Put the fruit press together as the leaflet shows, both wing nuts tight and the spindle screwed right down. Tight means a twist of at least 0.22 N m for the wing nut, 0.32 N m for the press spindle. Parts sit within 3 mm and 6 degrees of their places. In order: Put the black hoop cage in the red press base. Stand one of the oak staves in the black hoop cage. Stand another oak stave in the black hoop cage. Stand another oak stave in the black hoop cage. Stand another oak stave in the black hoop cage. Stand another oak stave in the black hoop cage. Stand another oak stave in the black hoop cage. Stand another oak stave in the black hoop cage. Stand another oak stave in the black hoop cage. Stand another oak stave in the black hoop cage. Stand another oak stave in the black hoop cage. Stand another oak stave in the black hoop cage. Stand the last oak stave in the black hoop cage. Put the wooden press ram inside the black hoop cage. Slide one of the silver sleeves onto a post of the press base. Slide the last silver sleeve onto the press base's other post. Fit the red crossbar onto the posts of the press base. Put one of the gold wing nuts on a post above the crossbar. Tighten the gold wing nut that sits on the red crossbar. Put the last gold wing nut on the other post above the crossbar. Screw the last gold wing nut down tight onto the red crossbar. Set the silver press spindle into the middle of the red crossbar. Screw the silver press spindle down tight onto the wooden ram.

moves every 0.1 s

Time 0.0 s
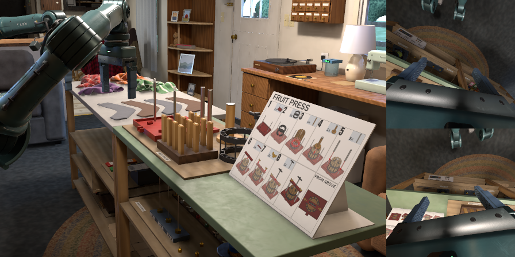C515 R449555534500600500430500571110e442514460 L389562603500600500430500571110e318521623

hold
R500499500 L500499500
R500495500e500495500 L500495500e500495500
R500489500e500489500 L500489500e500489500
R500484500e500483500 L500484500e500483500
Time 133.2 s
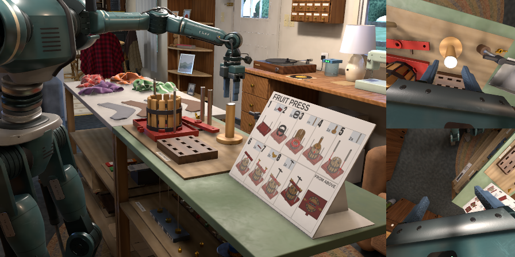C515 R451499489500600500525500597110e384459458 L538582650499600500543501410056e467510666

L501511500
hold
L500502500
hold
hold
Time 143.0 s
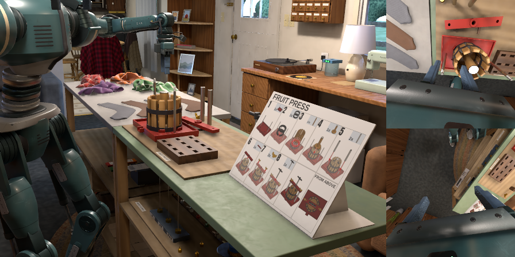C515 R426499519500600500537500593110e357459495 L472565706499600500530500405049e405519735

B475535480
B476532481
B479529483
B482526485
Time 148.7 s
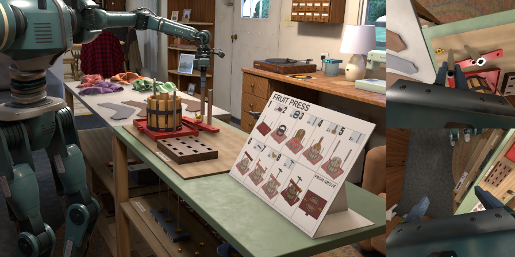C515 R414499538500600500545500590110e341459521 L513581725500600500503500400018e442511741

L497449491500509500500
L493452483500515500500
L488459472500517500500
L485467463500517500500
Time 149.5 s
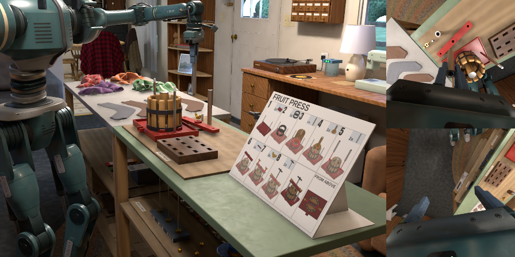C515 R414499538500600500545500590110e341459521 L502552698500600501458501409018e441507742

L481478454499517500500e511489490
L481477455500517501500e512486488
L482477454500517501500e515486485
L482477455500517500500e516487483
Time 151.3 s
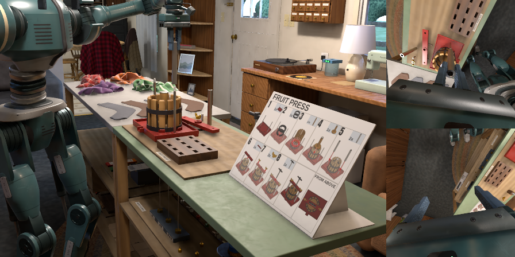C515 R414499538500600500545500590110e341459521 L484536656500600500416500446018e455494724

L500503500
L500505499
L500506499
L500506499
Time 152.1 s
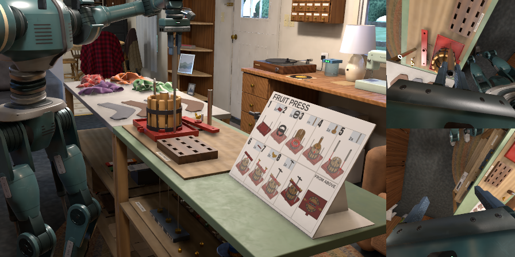C515 R414499538500600500545500590110e341459521 L484540656500600500416500446018e455496724

L500505500
L500506500
L500506500
L500505500
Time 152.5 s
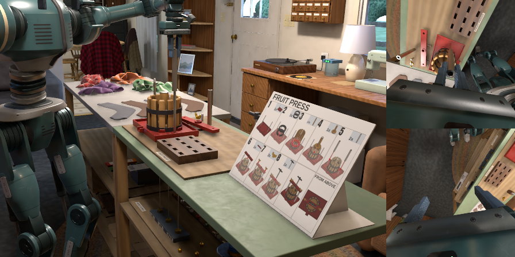C515 R414499538500600500545500590110e341459521 L484543656500600500416500446018e455497724

L500503500
hold
hold
L499508500
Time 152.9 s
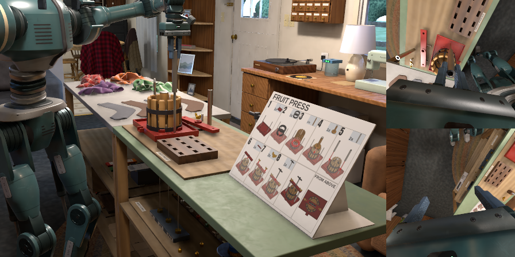C515 R414499538500600500545500590110e341459521 L484543656500600500416500446018e455497725

L500517499
L500528499
L500534500
L499538500e500508502
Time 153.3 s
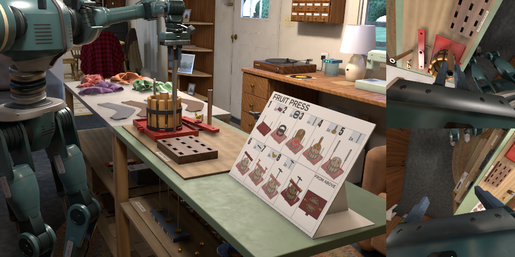C515 R414499538500600500545500590110e341459521 L484554656500600500416500446018e456500725

L499539500
L500538499
L500539500
L499538500
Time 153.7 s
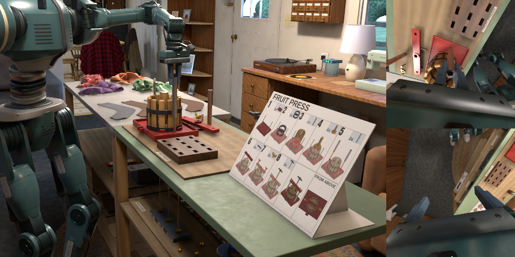C515 R414499538500600500545500590110e341459521 L484571656500600500416500446018e457505724

L499537500
L499531499
L499524499
L499515499
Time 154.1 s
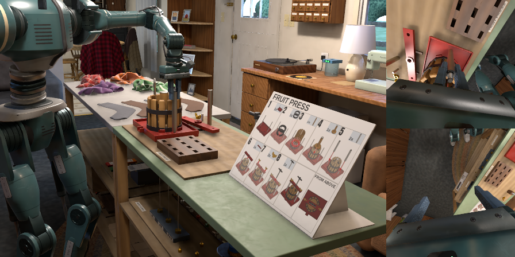C515 R414499538500600500545500590110e341459521 L484584656500600501416501446018e458509723

L499508500
hold
L499500499
hold
hold
L500500500
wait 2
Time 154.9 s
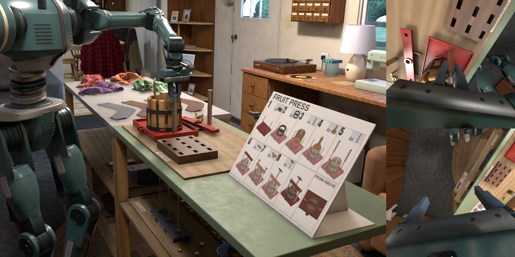C515 R414499538500600500545500590110e341459521 L484586656500600500416500446018e458510723

hold
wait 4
L500500500500500500513
hold
hold
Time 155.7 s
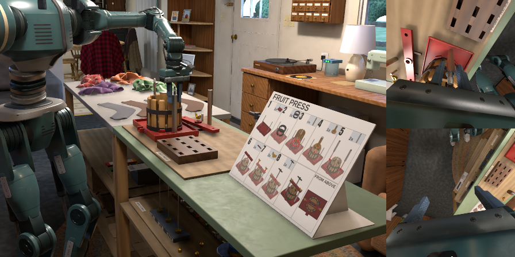C515 R414499538500600500545500590110e341459521 L484586656500600501416501446031e458510723

hold
L500498500
L500490500
L500480499499500500505
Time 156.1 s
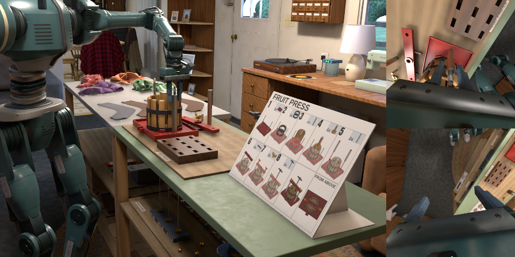C515 R414499538500600500545500590110e341459521 L484583656500600500416500446031e458509723

L500465499
L502456503499499499500
L510461513497497498500
L518475525496496497500
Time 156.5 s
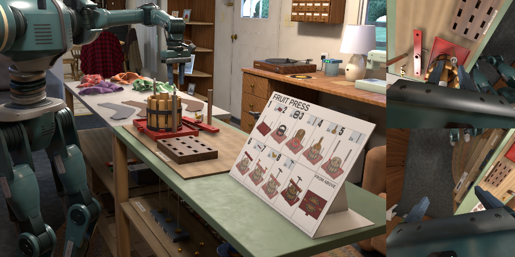C515 R414499537500600500545500590110e341459521 L487568659502600497417500444036e455506727

L525490536495495496500
L529501542494494496500
L531506545494494496500
L531506545495495495500
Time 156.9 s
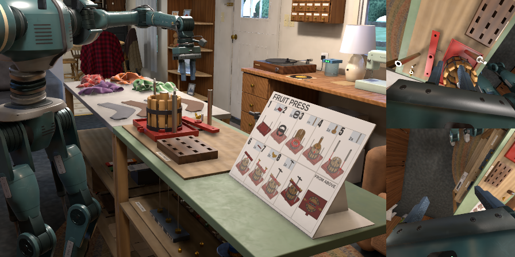C515 R414499538500600500545500590110e341459521 L499568677508599489422499437036e446508738

L531506545495495495500
L531506545495494495500
L531506545495494494500
L531506544495494494500
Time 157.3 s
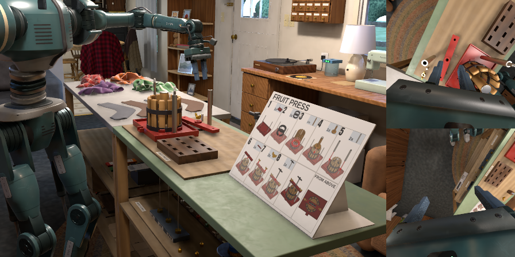C515 R414499538500600500545500590110e341459521 L512570696517597482427500431036e439510743

L530510542495494494500
L526515537496495495500
L517521524497496496500
L508522511497497497500
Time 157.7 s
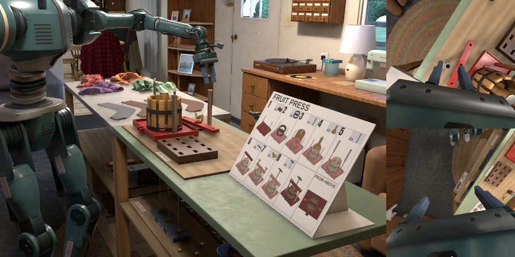C515 R414499538500600500545500590110e341459521 L522577708524594477432500427036e439512744

L502517503
L500509500
L500504499
hold
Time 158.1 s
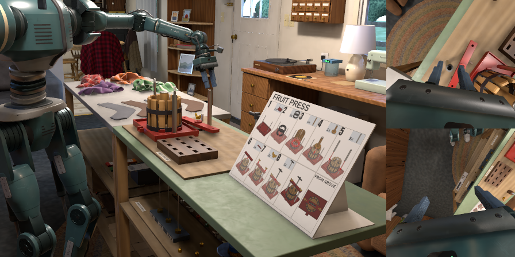C515 R414499538500600500545500590110e341459521 L522581709525594477433500426036e439513744

hold
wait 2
L500507500
L499516501
L499522501501500500500
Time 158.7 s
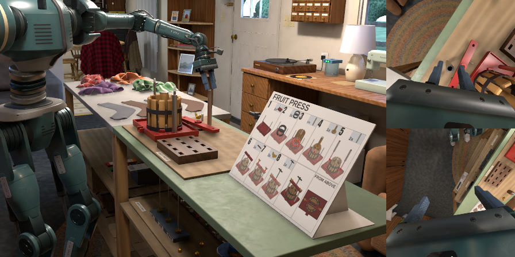C515 R414499537500600500545500590110e341459521 L522584709525594477433500426036e439513743

L500521500
L500515500
L500509500
hold
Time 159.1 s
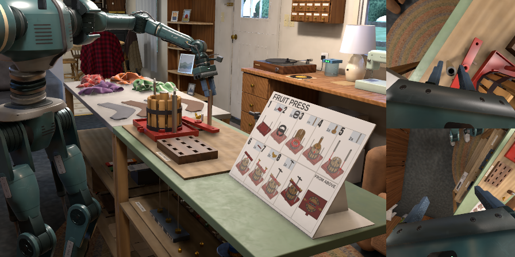C515 R414499538500600500545500590110e341459521 L522591709525594478433501426036e441514742

L500501500
hold
L500500500500500500464
hold
hold
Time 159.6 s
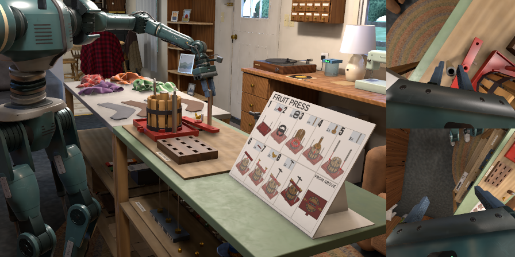C515 R414499538500600500545500590110e341459521 L522591709525594478433501426027e441514742

hold
hold
hold
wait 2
L500491500
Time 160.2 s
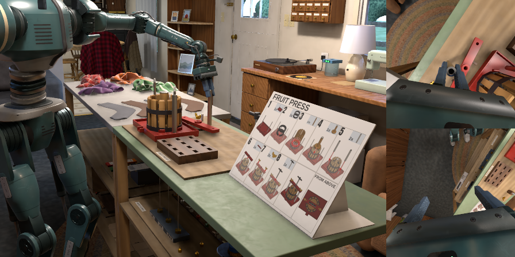C515 R414499538500600500545500590110e341459521 L522591709525594478433501426018e441514742

L500481500
L500465500
L499454500500501500500
L494448500500503500500
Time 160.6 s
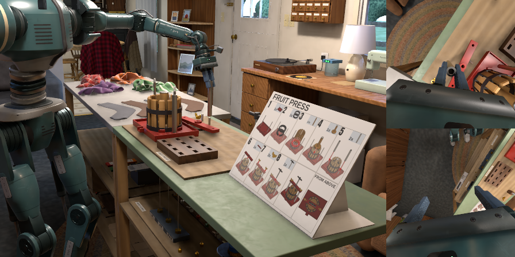C515 R414499538500600500545500590110e341459521 L522578709525594478432501426018e438512744

L487448499500504500500
L477452498500505500500
L469458497500505500500
L461465496500505500500
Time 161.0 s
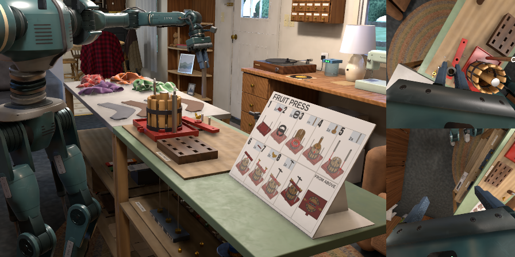C515 R414499538500600500545500590110e341459521 L513558708524594476428501431018e430511749

L455471495500505500500
L452474495499505501500e468507512
L452475495499505501500e469511510
L452476495500505501500e471509509
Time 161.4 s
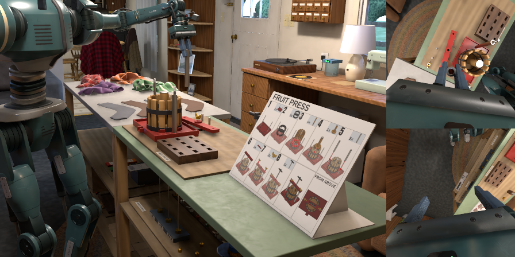C515 R414499538500600500545500590110e341459521 L494546707523594474423501436018e417514755

L451476494500506501500e472508507
L451477495500505501500
L452476494500505501500
L456479495500505501500
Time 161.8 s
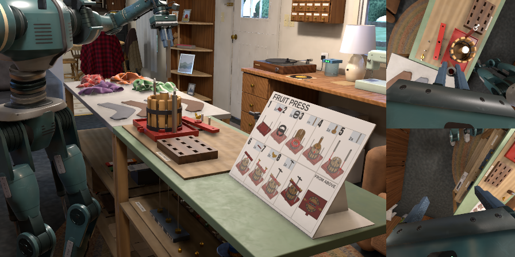C515 R414499538500600500545500590110e341459521 L473536705521594473419501442018e406517757

L462482496499504501500
L474494497499503501500
L485506497
L494510498500502500500
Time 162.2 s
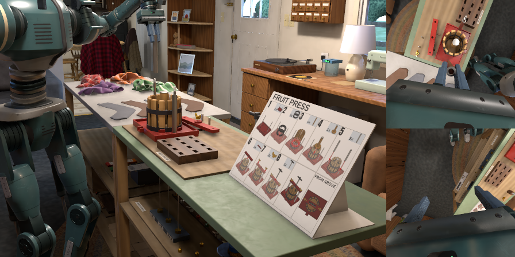C515 R414499538500600500545500590110e341459521 L462533704519594472417500445018e400519758

L498507499500501500500e497506500
L500504500e499503500
Le500501500
hold
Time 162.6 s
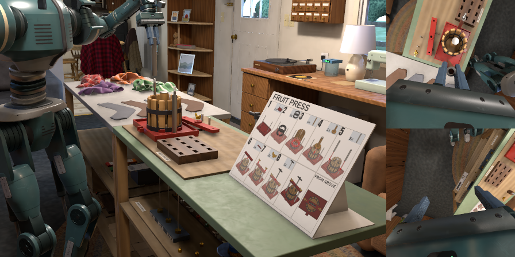C515 R414499538500600500545500590110e341459521 L461535704519594472416500446018e398520758

hold
hold
L500501500
L500503499
L500505499
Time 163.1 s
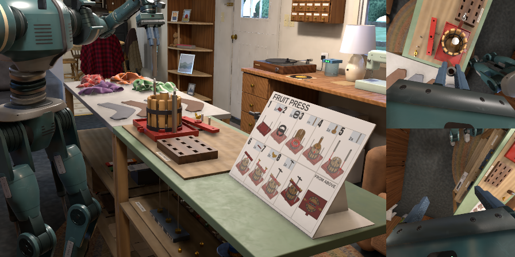C515 R414499538500600500545500590110e341459521 L461536704519594472416500446018e398521758

L500505500
L500505500
L500505500
L500506500
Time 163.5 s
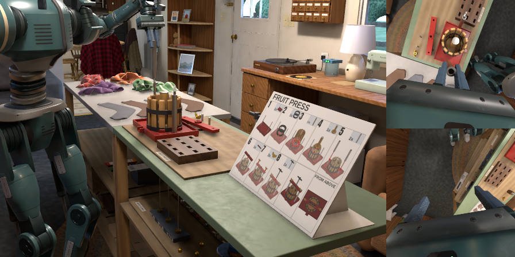C515 R414499538500600500545500590110e341459521 L461539704519594472416500446018e397521758

L499506500
L500506500
L500506500
L500506500
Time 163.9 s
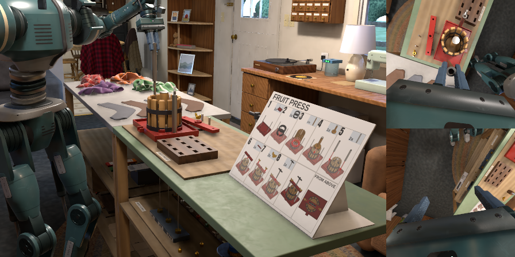C515 R414499538500600500545500590110e341459521 L461541704519594472416500446018e396521758

L500505500
L500505500
L500504500
L500502500
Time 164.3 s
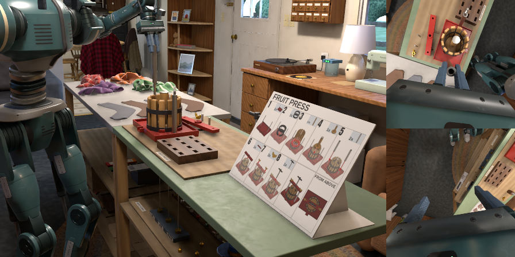C515 R414499538500600500545500590110e341459521 L461543704519594472416500446018e394521758

hold
hold
L500508500
L500518500
L500528500e489505499
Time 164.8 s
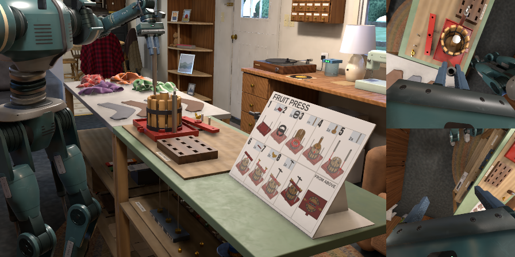C515 R414499538500600500545500590110e341459521 L461547704519594472416500446018e393521758

L500534500e488506499
L500537500e488504499
L500538500e490501499
L500538500e491500500
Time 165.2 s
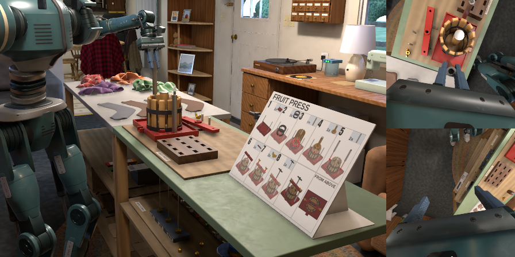C515 R414499538500600500544500590110e341459521 L461562703519594472416500446018e388523758

L500538500e495499500
L500538501e497500500
L500536501
L500530500
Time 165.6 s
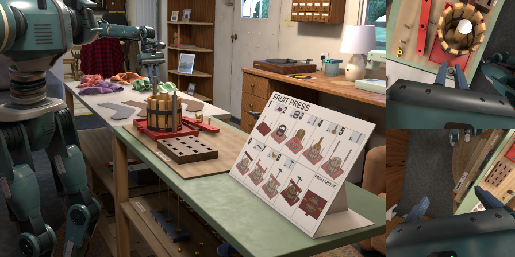C515 R414499538500600500545500590110e341459521 L461579704519594472416500446018e387522758

L500523500
L500515500e501503500
L500508500
L500503500
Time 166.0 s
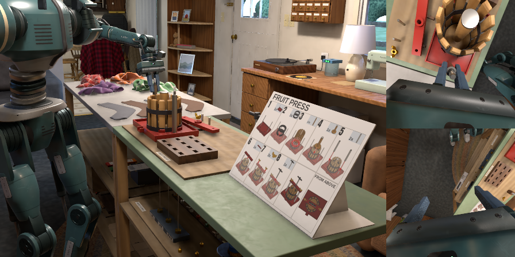C515 R414499538500600500545500590110e341459521 L461586703519594472416500446018e388523758

hold
hold
hold
L500500500499500500513
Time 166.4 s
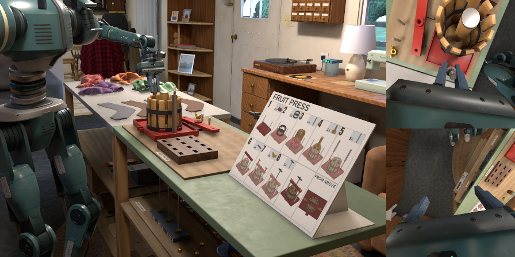C515 R414499538500600500545500590110e341459521 L461586703519594472416500446019e388523758

hold
L500500500500500500500
hold
L500494500
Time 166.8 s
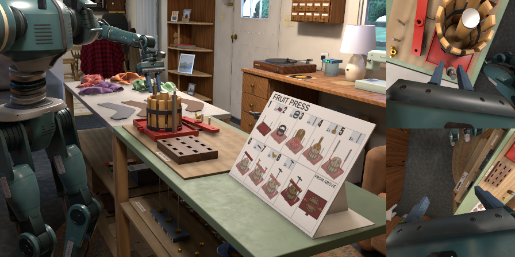C515 R414499538500600500545500590110e341459521 L461586704519594471416500446031e388523758

L500485500
L500472500500500500521
L500457500501500501500e500501500
L507455499502500502500
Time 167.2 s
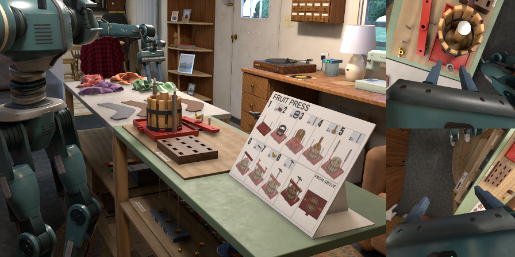C515 R414499538500600500544500590110e341459521 L462572704518594472416500446047e387522758

L519464497504500503500
L533485496505499504500
L543508494505499504500
L548524493506500504500
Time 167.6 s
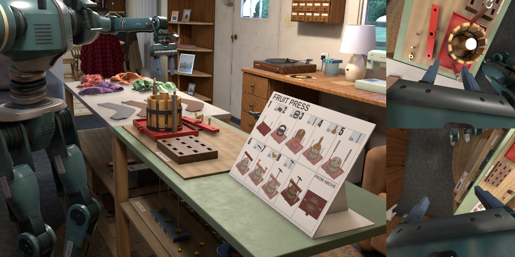C515 R414499538500600499545500590110e341459521 L476569701513597479416499445052e405518757

L548529493506500504500
L547531493506499504500
L546532494506499503500
L543537494506500503500
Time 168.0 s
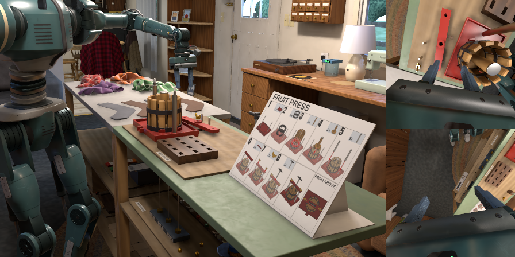C515 R414499538500600499545500590110e341459521 L496582698507599488417499444052e430512749

L537542495506500503500
L529548497506499504500e544500469
L521552498506499504500
L514548499505500502500
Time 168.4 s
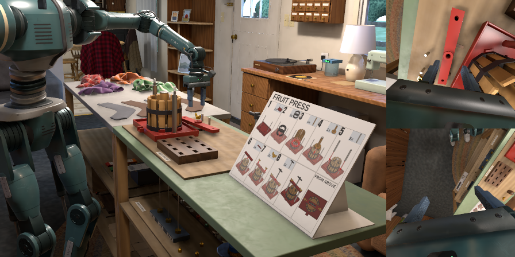C515 R414499538500600499545500590110e341459521 L507601696501600496417499444052e448513735

L506541501504500502500
L502528502503500501500
L500516501
L500508500
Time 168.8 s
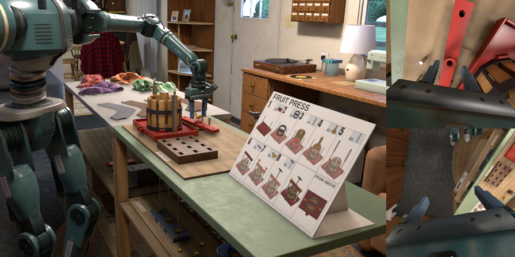C515 R414499538500600500545500590110e341459521 L508612697500600500417500444052e454517729

hold
hold
hold
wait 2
L501506501501500500500
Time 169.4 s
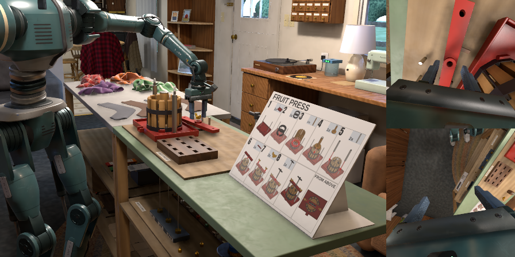C515 R414499538500600500545500590110e341459521 L508612697500600500417500444052e454517729

L501513501
L500517501501500500500
L500516500
L500512500
